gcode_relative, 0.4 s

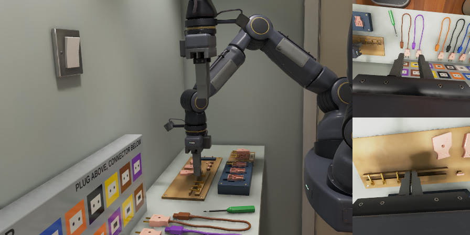R 497 -25 42, 0 0 -100, 0 -100 0, 2. L 413 270 326, -1 0 -100, 0 100 0, 30. Base. Camera 269 1054 417, 25 -95 -18, -97 -25 -5

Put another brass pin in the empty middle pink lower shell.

T1 G91 G1 X-44.4 Y-25.0 Z27.3 A0.0 B0.0 C0.0 S0.0
T2 G91 G1 X-0.2 Y0.3 Z0.0
